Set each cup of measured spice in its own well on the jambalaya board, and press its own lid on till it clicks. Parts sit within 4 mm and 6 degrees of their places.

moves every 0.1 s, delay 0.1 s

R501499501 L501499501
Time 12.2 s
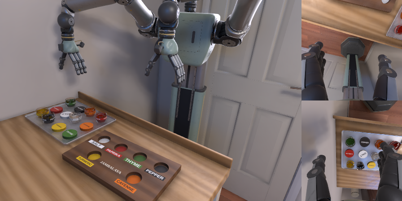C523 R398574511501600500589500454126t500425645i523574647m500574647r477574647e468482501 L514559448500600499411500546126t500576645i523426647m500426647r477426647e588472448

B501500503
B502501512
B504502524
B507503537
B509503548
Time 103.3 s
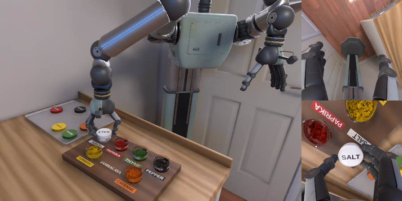C523 R458612423499600500401499487068t500454645i523534647m500540646r477533646e517494429 L604559428500600499403500476126t500576645i523426647m500426647r477426647e660472477

R500493501t500499500i500508500r500510500
R501490502t500502500
R501485502r500501500
R499481503t500503500
R493481510500501500500e496487504
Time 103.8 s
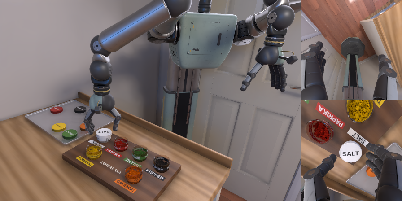C523 R457605424499600500401499487071t500454645i523542647m500542646r477542646e519490430 L604559428500600499403500476126t500576645i523426647m500426647r477426647e660472477

R484484519500502500500e488489503
R473492530500502500500e476496500
R466501539500502500500e466504497
R463509541500502500500e459510496
R465514539500502500500
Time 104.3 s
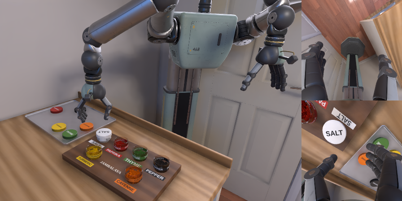C523 R443603440499600500400499491069t500455645i523542647m500542646r477542646e504489430 L604559428500600499403500476126t500576645i523426647m500426647r477426647e660472477

R471516533500502500500
R479516526500503501500
R486513519500503501500
R491508512500502500500
R496504507
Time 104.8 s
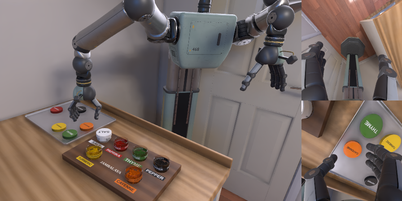C523 R432611452499600500400499495069t500455645i523542647m500542646r477542646e488496430 L604559428500600499403500476126t500576645i523426647m500426647r477426647e660472477

hold
hold
hold
R501505501
R501513502
R500518502
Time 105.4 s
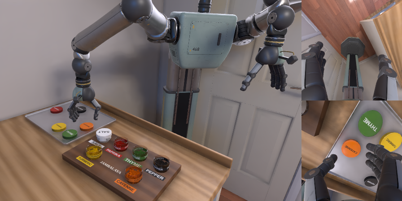C523 R432615453499600500400499495069t500455645i523542647m500542646r477542646e487499430 L604559428500600499403500476126t500576645i523426647m500426647r477426647e660472477

R500518501
R501513501
R501508502
R502506502
R501504501
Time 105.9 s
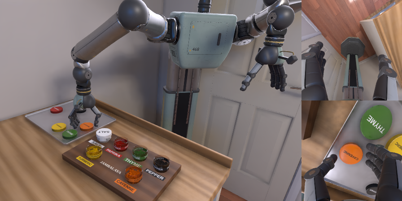C523 R432622453499600500400499495069t500455645i523542647m500542646r477542646e485504429 L604559428500600499403500476126t500576645i523426647m500426647r477426647e660472477

R500502501
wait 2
Rt500504500i500496500m500496500r500496500
Rt500505500i500495500m500495500r500495500
hold
Rt500505500i500495500m500495500r500495500
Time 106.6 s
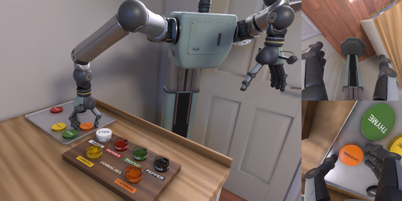C523 R432622453499600500400499495061t500458645i523538647m500538646r477538646e485504429 L604559428500600499403500476126t500576645i523426647m500426647r477426647e660472477

Rt500505500i500495500m500495500r500495500
Rt500505500i500495500m500495500r500495500
Rt500505500i500495500m500495500r500495500
Rt500500501i500495500m500501500r500495500
Ri500495500r500495500
Ri500495500r500495500
Ri500495500r500495500
R501500501500500501500i500495500r500495500
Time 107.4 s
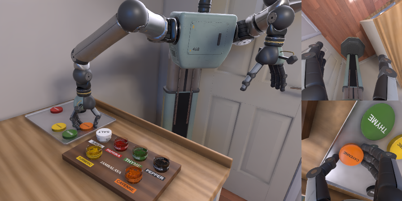C523 R431622453500600500400500496059t500460645i523528647m500537647r477528646e484504429 L604559428500600499403500476126t500576645i523426647m500426647r477426647e660472477

Ri500501500r500495500
Ri500501500r500495500
Rt500502500i500498500m500499500r500499500
Rt500508499i500495499m500496500r500498499
Rt500513497i500492498m500494499r500495498
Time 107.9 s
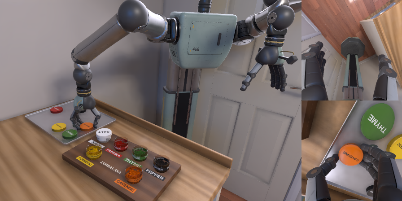C523 R431622453499600500400499496058t500460645i523528647m500536647r477526647e485504429 L604559428500600499403500476126t500576645i523426647m500426647r477426647e660472477

Rt500515497m500493499r500493498
R501495501i500492498m500493499r500493498e501495501
R500486501r500493499
R501475500
R504464499
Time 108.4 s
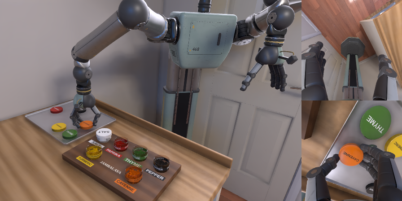C523 R431617453499600500400499496055t500462645i523527646m500535646r477525646e487500430 L604559428500600499403500476126t500576645i523426647m500426647r477426647e660472477

R511462491
R521466480
R529476470e539479502
R534486464
R536494462
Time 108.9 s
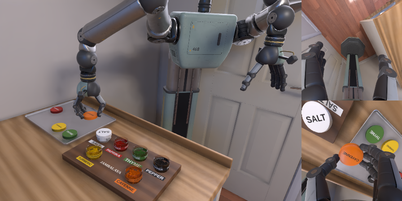C523 R443602440498600500400498495055t500462645i523527646m500535646r477525647e505488430 L604559428500600499403500476126t500576645i523426647m500426647r477426647e660472477

R536496462
R536496462
R536496463e530494506
R537496462
R537496462499500499500
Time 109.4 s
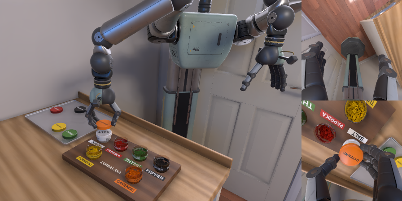C523 R462601419498600500400498495055t500462645i523527646m500535646r477525647e523486433 L604559428500600499403500476126t500576645i523426647m500426647r477426647e660472477

R536496462
R536496461
R536496462e515499505
R536496463e511499504
R532496467e508501502
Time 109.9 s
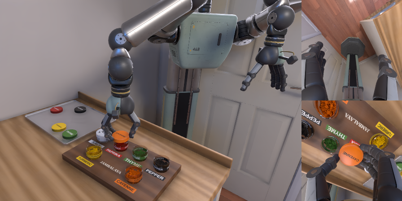C523 R482599397499600500400499496055t500462645i523527646m500535646r477525647e533485435 L604559428500600499403500476126t500576645i523426647m500426647r477426647e660472477

R527496472e505503500
R520497479e502503499
R515498486
R508498492
R504499498
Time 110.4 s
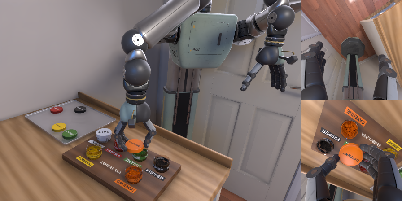C523 R492598386499600500400499496055t500462645i523527646m500535646r477525647e535486435 L604559428500600499403500476126t500576645i523426647m500426647r477426647e660472477

R501499501r500492498
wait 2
R500499501
R500499499
R500500492
R500503484
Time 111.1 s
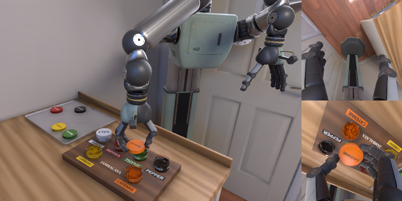C523 R492598385499600500400499495055t500462645i523527646m500535646r477525647e534487435 L604559428500600499403500476126t500576645i523426647m500426647r477426647e660472477

R500507476
R500511472e485524487
R500516481e491526489
R501519493e497523492
R500514500e501518495
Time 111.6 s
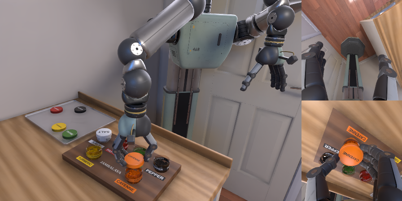C523 R492606373499600500400499495055t500462645i523527646m500535646r477525647e529497430 L604559428500600499403500476126t500576645i523426647m500426647r477426647e660472477

R501509502e501515496
R501507502
R501506501
R500506501
R500505501
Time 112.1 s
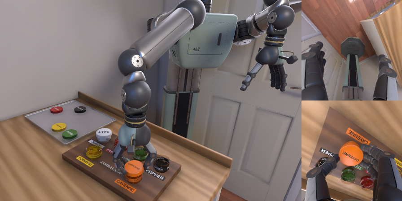C523 R492610374499600500400499495055t500462645i523527646m500535646r477525647e530501429 L604559428500600499403500476126t500576645i523426647m500426647r477426647e660472477

hold
hold
hold
hold
R500504501t500516497i500491498m500492498r500491497
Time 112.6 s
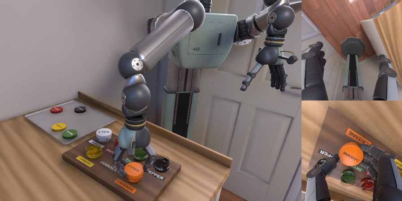C523 R492611374499600500400499495055t500462645i523527646m500535646r477525646e530502429 L604559428500600499403500476126t500576645i523426647m500426647r477426647e660472477

R500508501t500522495i500488497m500488498r500488496
R500510502t500523495i500488497r500488496
R500511502
R500511501t500523495i500488498
R500510501
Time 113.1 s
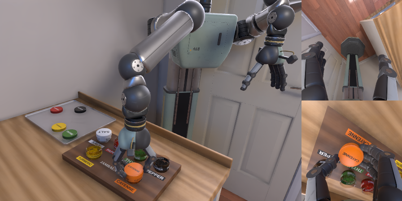C523 R492612374499600499400499495054t500462644i523526646m500534646r477524645e529503428 L605559429500600499403500476126t500576645i523426647m500426647r477426647e660472477

R500505502
R500501502
R500501502
hold
R501501502
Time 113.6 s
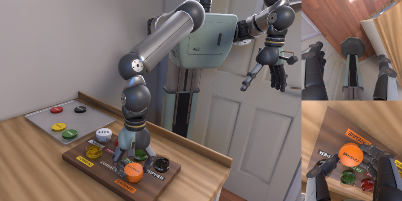C523 R492612373499600500400499496054t500462644i523526646m500534646r477524645e530503429 L604559428500600499403500476126t500576645i523426647m500426647r477426647e660472477

hold
Rt500518497i500490498m500491499r500492499
R500501502t500506500i500497500m500497500r500497500
R500500502t500499500i500501500m500501500r500500499
Rr500500499
Ri500501500m500501500r500501500
Rt500499500i500501500m500501500r500501500
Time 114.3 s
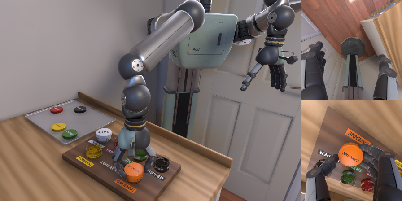C523 R492612374499600500400499495058t500460645i523528647m500536646r477526645e530503429 L604559428500600499403500476126t500576645i523426647m500426647r477426647e660472477

Rt500498500i500503500m500503500r500503500
R500499501t500493500i500509500m500506500r500510501
R500498501t500490500i500517500m500509501r500518501
Rt500493500i500514500m500506500r500515501
R501496502t500497500i500508500m500503500r500509500
R501493502t500501500
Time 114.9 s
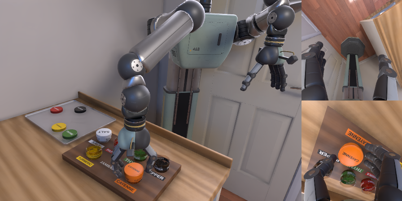C523 R492612374499600500400499495073t500452645i523543647m500543647r477542647e530502429 L604559428500600499403500476126t500576645i523426647m500426647r477426647e660472477

R501489501t500503500
R500485501
R499481502500501500500
R492480508500502500500
R483482516500503500500
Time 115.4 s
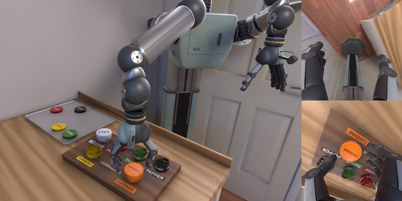C523 R490604375499600500400499497071t500454645i523543647m500543647r477543646e531497430 L604559428500600499403500476126t500576645i523426647m500426647r477426647e660472477

R472488525500504500500e493488502
R463494532500504500500
R460498535500503500500
R459500535500504500500
R460501534501504500500
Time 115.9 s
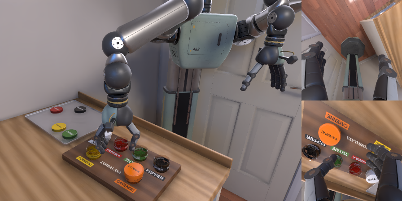C523 R472601391499600500400499504071t500454645i523543647m500543647r477543646e526494430 L604559428500600499403500476126t500576645i523426647m500426647r477426647e660472477

R459501535501504501500
R460501535500504501500e477501496
R459500535500504500500
R459500535500504500500
R459501536500504500500
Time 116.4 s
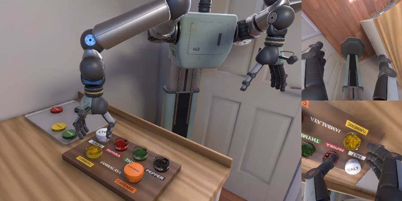C523 R451601407499600500401499511071t500454645i523543647m500543647r477543646e513494428 L604559428500600499403500476126t500576645i523426647m500426647r477426647e660472477

R460500535500503500500
R460500534500503501500
R461500534500504501500e465503502
R460500535500504500500e463502504
R460501535500504500500e461505506
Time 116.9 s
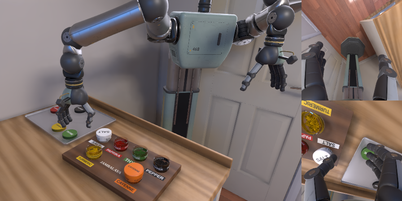C523 R429602426499600500402499518071t500454645i523543647m500543647r477543646e493496429 L604559428500600499403500476126t500576645i523426647m500426647r477426647e660472477

R460503535500504500500e462507507
R461507534500504500500e460510509
R464512531500504500500e462513510
R470514527500504501500e467514510
R477514522500504501500e474512509
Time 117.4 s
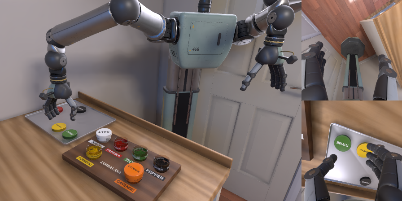C523 R407608444500600500403499526071t500454645i523543647m500543647r477543646e473502434 L604559428500600499403500476126t500576645i523426647m500426647r477426647e660472477

R484512515500504501500
R490508510500503501500
R495503505500502500500
R499500502
R501499501
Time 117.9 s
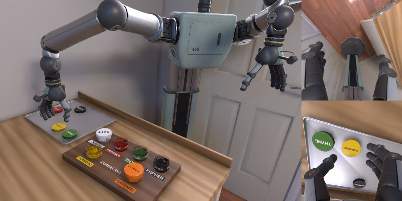C523 R402612449499600500405499530071t500454645i523543647m500543647r477543646e466505437 L604559428500600499403500476126t500576645i523426647m500426647r477426647e660472477

hold
R501500501
R501506501
R501512502
R501517502
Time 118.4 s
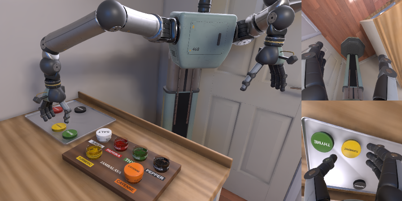C523 R402615449499600500405499530071t500454645i523543647m500543647r477543646e466506437 L604559428500600499403500476126t500576645i523426647m500426647r477426647e660472477

R501517501
R501513501
R501508501
R501506502
R501504501
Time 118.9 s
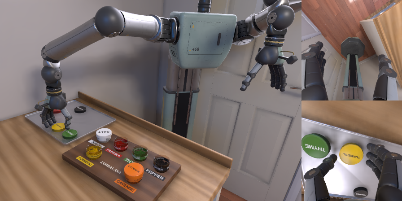C523 R402622449499600501405499530071t500454645i523543647m500543647r477543646e464511437 L604559428500600499403500476126t500576645i523426647m500426647r477426647e660472477

R501502501
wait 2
Rt500504500i500497500m500496500r500496500
Rt500505500i500495500m500495500r500495500
Rm500495500r500495500
Rt500505500i500495500m500495500r500495500
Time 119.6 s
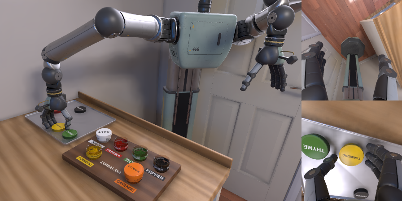C523 R402622449499600500405499530065t500457645i523541647m500540647r477539646e464511437 L604559428500600499403500476126t500576645i523426647m500426647r477426647e660472477

Rt500505500i500495500m500495500r500495500
Rt500505500i500495500m500495500r500495500
Rt500505500i500495500m500495500r500495500
Rt500505500i500495500m500495500r500495500
Rt500500501i500495500m500501500r500495500
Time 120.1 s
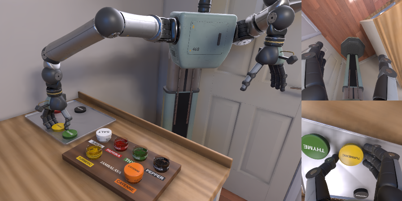C523 R402622449499600500405499530057t500460645i523535647m500535647r477533646e464511437 L604559428500600499403500476126t500576645i523426647m500426647r477426647e660472477

Ri500495500m500501500r500495500
Ri500495500r500495500
Ri500495500r500495500
Ri500495500r500495500
Ri500495500r500495500
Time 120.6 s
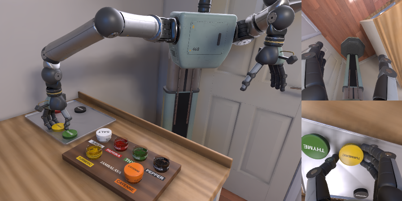C523 R402622449500600500405500530059t500460645i523528647m500536647r477527647e464511437 L604559428500600499403500476126t500576645i523426647m500426647r477426647e660472477

Ri500495500r500501500
Rt500505499i500498500m500498500r500498500
Rt500511498i500497499m500495499r500496499
Rt500515497i500494498m500493499r500493498
R501496501500499501500
R501487501500497500500t500514498i500492498m500493499r500491498
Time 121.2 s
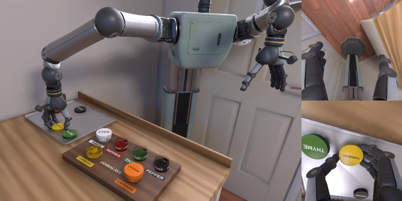C523 R402622449499600500405499530055t500462645i523527647m500535646r477526647e465511437 L604559428500600499403500476126t500576645i523426647m500426647r477426647e660472477

R502475500500496500500m500492499
R504464500500497500500
R512461494500496500500e518477495
R524464485500496500500e528476492
R534474478500496500500
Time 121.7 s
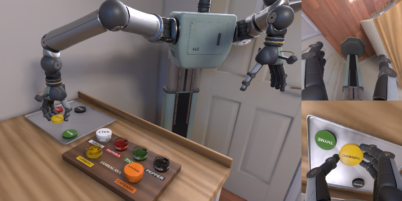C523 R405607446499600500403499523055t500462645i523527646m500535646r477526646e473501434 L604559428500600499403500476126t500576645i523426647m500426647r477426647e660472477

R540485473500496500500
R543493472500496500500
R543496471500496500500
R543495471500497499500
R544495472500497499500
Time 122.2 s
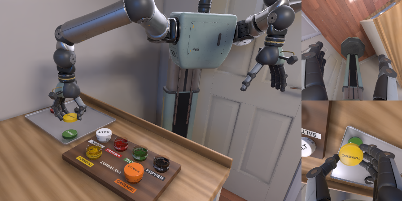C523 R427601431498600500401498516055t500462645i523527646m500534646r477526646e497496429 L604559428500600499403500476126t500576645i523426647m500426647r477426647e660472477

R543495473500496500500e539492499
R543495472500496500500
R539495474500496500500
R533496479500496499500
R525497484499496499500
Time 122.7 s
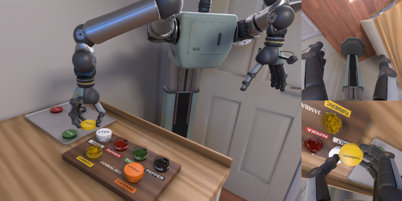C523 R451599415499600501400499509055t500462645i523527646m500534646r477526646e516493429 L604559428500600499403500476126t500576645i523426647m500426647r477426647e660472477

R517497489499496500500
R510498494500497500500
R505498498
hold
hold
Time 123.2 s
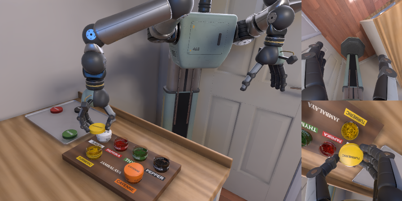C523 R455598411499600500400499505055t500462645i523527646m500534646r477526646e520493429 L604559428500600499403500476126t500576645i523426647m500426647r477426647e660472477

hold
R500501493
R499503483
R499506475
R499510472
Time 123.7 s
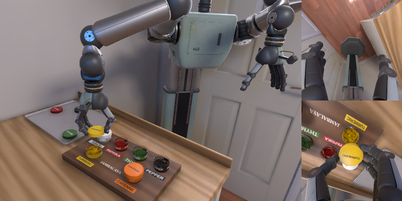C523 R455601402499600501400499505055t500462645i523527646m500534646r477526646e517495428 L604559428500600499403500476126t500576645i523426647m500426647r477426647e660472477

R500515481
R500518493
R501515500e497508498
R501510501
R501506501
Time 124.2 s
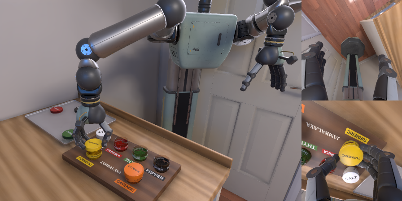C523 R455608399499600501400499505055t500462645i523527646m500534646r477526646e514500427 L604559428500600499403500476126t500576645i523426647m500426647r477426647e660472477

R500506501
R500505501
R500504501
hold
R501500502
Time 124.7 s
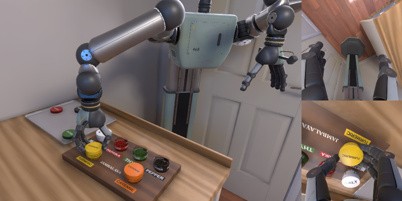C523 R454611398499600500400499505055t500462645i523527646m500534646r477526646e514502426 L604559428500600499403500476126t500576645i523426647m500426647r477426647e660472477

R501499502
hold
hold
R501504501t500516497i500491498m500492499r500490498
R501508501t500523495i500488497m500488498r500487496
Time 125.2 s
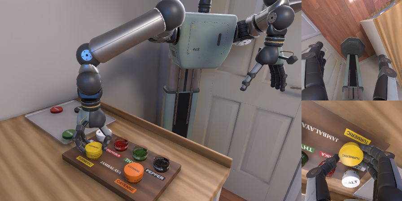C523 R454611398499600500400499505055t500462645i523526646m500534646r477525646e514502426 L604559428500600499403500476126t500576645i523426647m500426647r477426647e660472477

R501510501t500524495
R501511502
Rt500524494r500488497
hold
R501505501
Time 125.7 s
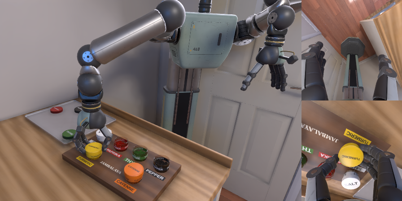C523 R455612398498600500400498505054t500462644i523526646m500534646r477525646e514503426 L605559429500600499403500476126t500576645i523426647m500426647r477426647e660472477

R501501502
R501501502
R501501502
hold
hold
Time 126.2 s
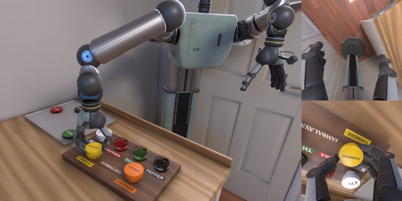C523 R455612399499600500400499505054t500462644i523526646m500534646r477525646e514503426 L604559428500600499403500476126t500576645i523426647m500426647r477426647e660472477

R500500501t500518497i500491498m500491499r500491498
Rt500506500i500497500m500497500r500497500
Rt500499500i500501500m500501500r500501500
R501500502
Ri500501500m500501500r500501500
R501499501t500500499i500501500m500501500r500501500
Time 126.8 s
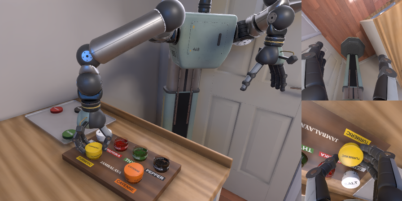C523 R455612399499600500400499505058t500460645i523528646m500536646r477527646e514503426 L604559428500600499403500476126t500576645i523426647m500426647r477426647e660472477

Rt500498500i500503500m500503500r500503500
Rt500493500i500510500m500507500r500510500
R501498501t500489500i500519500m500510500r500518500
R501497501t500492500i500515500m500507500
R500493502t500496500i500509500m500503500r500510500
R500489502t500501500i500502500
